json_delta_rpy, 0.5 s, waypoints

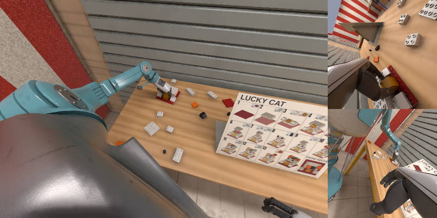R 343 -230 80, 3 17 -98, 17 97 17, 60, tips 15 10 125, 21 84 126, 4 85 125. L 520 428 45, 36 13 -92, -33 94 0, 14, tips 13 -27 124, 15 -67 125, 7 -45 63. Base. Head 45 52. Camera 123 53 588, 44 44 -79, 71 -71 0

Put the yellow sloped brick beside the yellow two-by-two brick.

{"right": {"position": {"x": 0.5, "y": 0.3, "z": -0.1}, "thumb": {"thumb_x": -0.5, "thumb_y": -0.1, "thumb_z": 0.0}, "index": {"index_x": 0.0, "index_y": 0.2, "index_z": 0.0}, "middle": {"middle_x": 0.0, "middle_y": 0.1, "middle_z": 0.0}}, "left": {"position": {"x": -0.4, "y": -0.1, "z": -3.7}, "rotation": {"roll": 0.0, "pitch": 0.4, "yaw": -0.2}, "grip": 0.00, "thumb": {"thumb_x": 3.1, "thumb_y": -25.9, "thumb_z": -8.8}, "index": {"index_x": 4.3, "index_y": 24.9, "index_z": -9.0}, "middle": {"middle_x": 0.0, "middle_y": -0.9, "middle_z": 0.0}}, "base": {"forward": 0.2, "left": -0.1, "turn_left": 0.0}}
